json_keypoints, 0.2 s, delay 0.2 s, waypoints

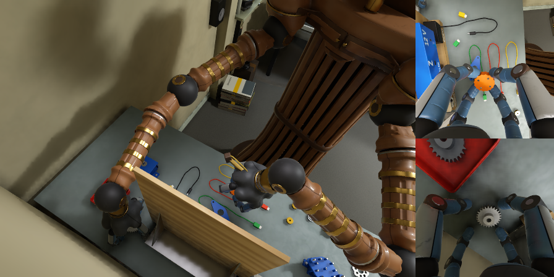R 897 -81 23, 0 1 -100, -42 91 1, 78, tips 0 -49 179, 49 0 179, 0 49 179, -49 0 179. L 565 90 210, 1 -35 -94, -50 -82 30, 35, tips 0 26 178, 27 -1 179, 1 -28 179, -27 -2 179. Base. Camera 883 231 965, -41 -39 -83, -77 63 9
{"right": {"points": [897.4, -81.8, 142.6, 917.8, -125.7, 22.3, 877.0, -36.5, 22.8], "thumb": [0.0, -49.0, 179.1], "index": [48.8, 0.0, 178.7], "middle": [-0.2, 48.7, 179.0], "ring": [-48.9, 0.3, 178.8]}, "left": {"points": [563.0, 131.3, 322.1, 551.0, 67.2, 217.7, 578.2, 112.0, 201.5], "thumb": [0.0, 26.0, 178.4], "index": [26.7, -0.9, 179.0], "middle": [0.5, -28.4, 178.6], "ring": [-27.3, -2.3, 178.8]}, "base": [0.0, 0.0, 0.000]}

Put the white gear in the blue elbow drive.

{"right": {"points": [897.1, -81.8, 138.6, 917.1, -124.1, 18.4, 877.8, -38.1, 18.8], "thumb": [0.0, -46.2, 179.1], "index": [46.8, 0.0, 178.7], "middle": [-0.2, 45.7, 179.0], "ring": [-45.9, 0.3, 178.8]}, "left": {"points": [563.5, 129.5, 322.4, 555.2, 72.6, 215.3, 574.8, 105.0, 203.9], "thumb": [0.0, 10.9, 170.9], "index": [-2.4, -1.9, 162.0], "middle": [0.2, -5.4, 166.6], "ring": [2.7, -2.2, 160.8]}}
